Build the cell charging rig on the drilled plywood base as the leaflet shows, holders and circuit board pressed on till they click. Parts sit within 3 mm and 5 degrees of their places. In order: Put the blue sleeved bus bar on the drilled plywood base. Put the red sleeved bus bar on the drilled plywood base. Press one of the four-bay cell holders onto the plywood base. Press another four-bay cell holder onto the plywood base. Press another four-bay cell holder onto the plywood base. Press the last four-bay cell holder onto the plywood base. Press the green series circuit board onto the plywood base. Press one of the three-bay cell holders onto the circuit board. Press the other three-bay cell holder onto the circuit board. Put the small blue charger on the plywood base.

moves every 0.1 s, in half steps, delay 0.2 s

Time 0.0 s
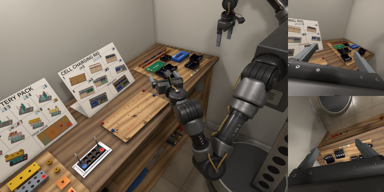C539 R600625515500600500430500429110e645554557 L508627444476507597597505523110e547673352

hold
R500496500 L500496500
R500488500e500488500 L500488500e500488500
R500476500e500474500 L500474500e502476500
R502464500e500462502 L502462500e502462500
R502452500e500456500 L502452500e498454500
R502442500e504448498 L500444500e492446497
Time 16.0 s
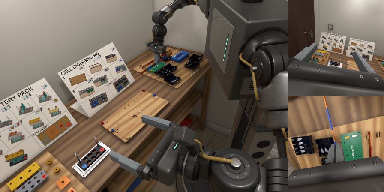C539 R501666538485597484425500566002e560570577 L484583319414507551551505586110e577629282

R490494384
R486494385
R482494385e386500452
R478494385e379498436
R474494387500498500500e380500422
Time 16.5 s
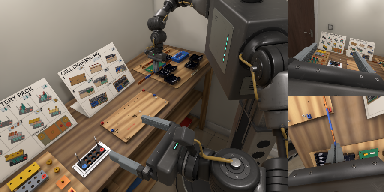C539 R498665509485598484425499566002e538570570 L484583319414507551551505586110e577629282

R472494386e382498414
R468496388e389496405
R464496390
R461498392498498500500
R455498395
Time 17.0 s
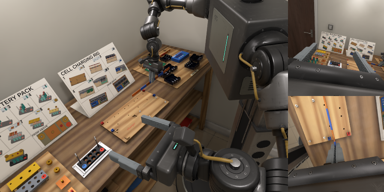C539 R491664481485598484424499565002e508570550 L484583319414507551551505586110e577629282

R449500397
R445502401500498502500
R444506412e456500409
R445508422
R448512439
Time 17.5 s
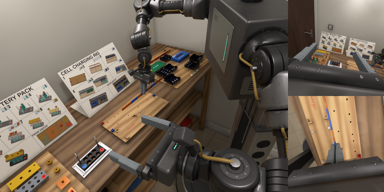C539 R479665455486597483423500564002e490571525 L484583319414507551551505586110e577629282

R455516455
R464520470
R475524482
R483524489
R492524497
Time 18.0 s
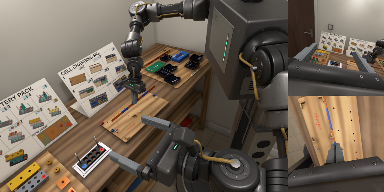C539 R468669442485597483423500564002e484574509 L484583319414507551551505586110e577629282

R498516500
R500508500
hold
hold
hold
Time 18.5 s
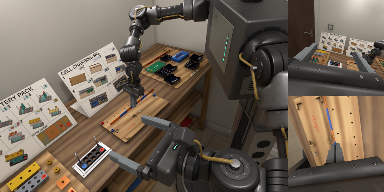C539 R466673441485597483423499564002e484577507 L484583319414507551551505586110e577629282

R502510502502500498500
R504522504504500496500
R504528504
R502524502502500498500
R500518500502500498500
R502512500
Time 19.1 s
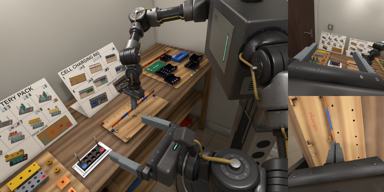C539 R466678441487598485423500564002e484580505 L484583319414507551551505586110e577629282

R504508498
R504504498500498500500
R500504496
R498506496
R496506496
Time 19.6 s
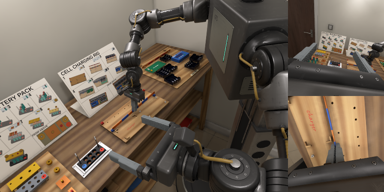C539 R467680441488598485423500564002e484582504 L484583319414507551551505586110e577629282

R494504498
R496504498498500502500
R500504498
R502504496498502502500
R504502496498504500500
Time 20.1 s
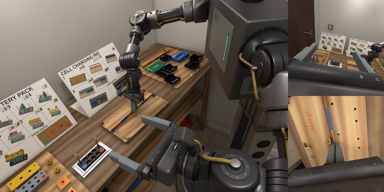C539 R466682440487598485423500563002e484583503 L484583319414507551551505586110e577629282

R502504498498502500500
R502506500
R502508502498500500500
R500506502498498502500
hold
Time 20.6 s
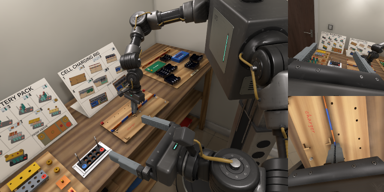C539 R466684440486598483423500564002e485585505 L484583319414507551551505586110e577629282

hold
hold
R500500502500500500512
hold
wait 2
R500498500
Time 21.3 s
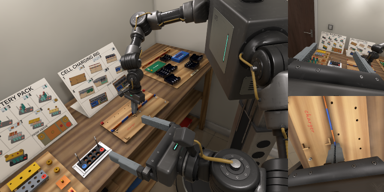C539 R466684440486597483423500564002e485585505 L484583319414507551551505586110e577629282

R500484500
R502466502
R505454514
R508450530498500502500
R514454559496502504500e517462573
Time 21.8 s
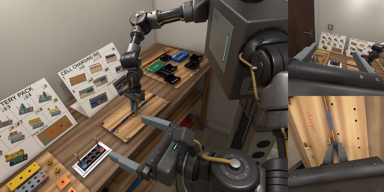C539 R466681441486597482423500564014e485583506 L484583319414507551551505586110e577629282

R524464589492502505500e535468604
R529474606492500505500
R532480614492500505500
R532486614492500505500
R532490612492502505500
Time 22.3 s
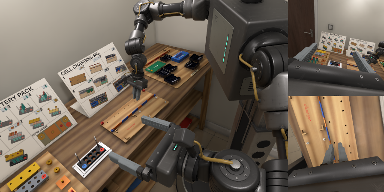C539 R470671457482596479423500564014e491575526 L484583319414507551551505586110e577629282

R532492610494502504500
R534494612494500506500
R532494612492500507500e615492592
R532496616492502505500
R532494614492502505500
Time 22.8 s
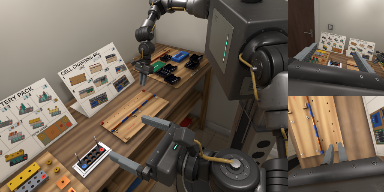C539 R478668485477594473424500565014e514574555 L484583319414507551551505586110e577629282

R532496614494500506500
R532496614494500506500
R530498614494502506500
R530498614494502504500
R532498612492500505500
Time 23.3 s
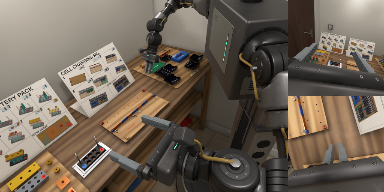C539 R486667514473591468424500565014e545572573 L484583319414507551551505586110e577629282

R532498612492500505500
R532500612494502506500
R530498614494502506500
R532500614494502506500
R532500614494500504500
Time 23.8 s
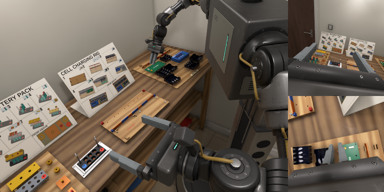C539 R494666542468587463425500566014e567571578 L484583319414507551551505586110e577629282

R530502612494500504500
R530502612494500504500
R530504612494502506500
R527504602494502506500
R524506591496502504500
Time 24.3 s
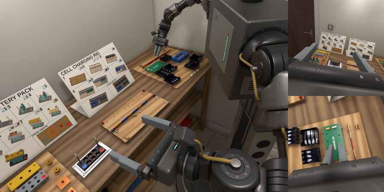C539 R502666571464584459425500566014e575570578 L484583319414507551551505586110e577629282

R517506575496500504500
R514508563
R511508547498500502500
R509510540498502502500
R506512528
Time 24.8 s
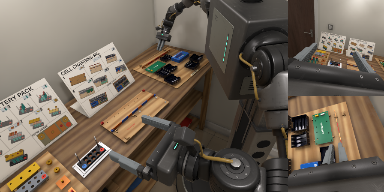C539 R507668594460580455425500566014e568573578 L484583319414507551551505586110e577629282

R503514518
R503510508
R500504502500500500500
hold
hold
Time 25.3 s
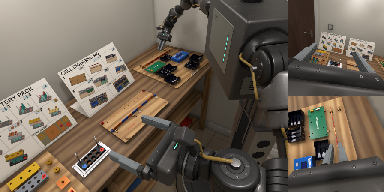C539 R509671600459579455426500567014e565575577 L484583319414507551551505586110e577629282

hold
R494510494
R489522489
R483534481
R481538479500502502500
R478538477
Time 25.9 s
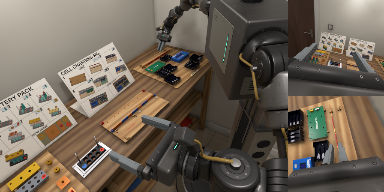C539 R507672598459579454426500567014e563577577 L484583319414507551551505586110e577629282

R483534479
R485528483
R487524485
R489520489500500500500
R491518491
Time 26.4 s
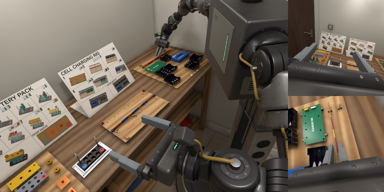C539 R502682593458579455426500567014e559583575 L484583319414507551551505586110e577629282

hold
R498504498
hold
R500500498
hold
R500500500500500500486
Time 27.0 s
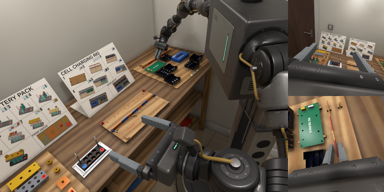C539 R501685591458579455426500567014e558585575 L484583319414507551551505586110e577629282

hold
hold
hold
hold
hold
R500490500
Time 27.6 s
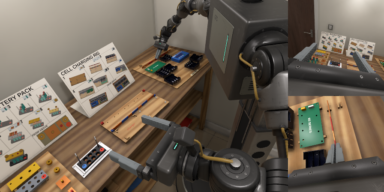C539 R501685591458579455426500567002e558586575 L484583319414507551551505586110e577629282

R500476500
R500458500
R500446500
R500440500
R500442500
R502450500
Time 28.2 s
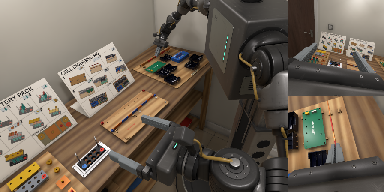C539 R501678592458579455426500567002e561579576 L484583319414507551551505586110e577629282

R502458500
R500466500
R500470500
R498478498
hold
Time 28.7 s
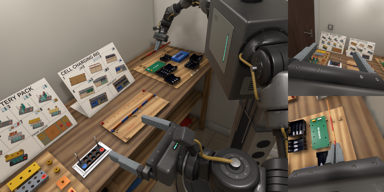C539 R501666592458579455426500567002e567572578 L484583319414507551551505586110e577629282

hold
hold
R502496500 L500496500
R502482500e500484500 L500484500e500484500
R500464500e498466500 L500466498e500466500
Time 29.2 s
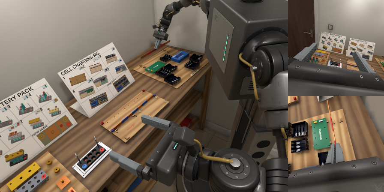C539 R501664592458579455426500567002e567572578 L484583319414507551551505586110e577629282

R500450500e498454500 L502452498e500452498
R500442500e502452500 L502444500e497446492
R500444500e504454500 L500446500e498448494
R500452498e500456500 L500454500e498454498
R500456498e498456500 L500456500e500458500
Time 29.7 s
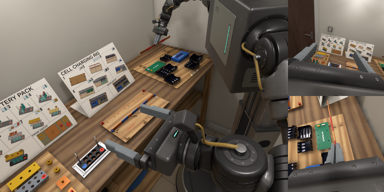C539 R501653592458579455426500567002e568564578 L484573319414507551551505586110e576621281

R500460500e498456500 L500460500e500460504
R500470500e494460498 L500470498e505468510
R500484500e494476498 L502486498
hold
L500500500
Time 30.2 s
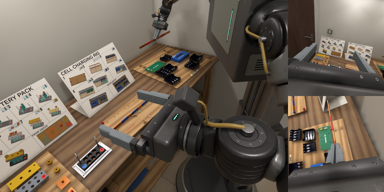C539 R501644592459579455426500567002e567553578 L484563319414507551551505586110e576610281

hold
hold
R500498496
R497500484
R490504469
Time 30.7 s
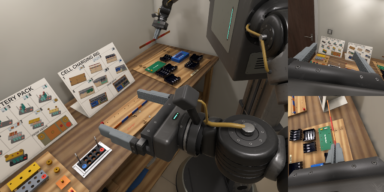C539 R501644592458579455426500567002e567552578 L484563319414507551551505586110e577609282

R483506451
R476506436500498500500
R470508416
R463512402
R461514394
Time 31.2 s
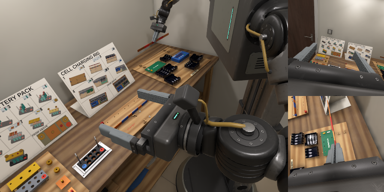C539 R497645580459579455426500567002e569551578 L484563319414507551551505586110e577609282

R459514391498498502500
R460514388
R460514386
R460514388500498500500e451508493 Le500502500
R458514387
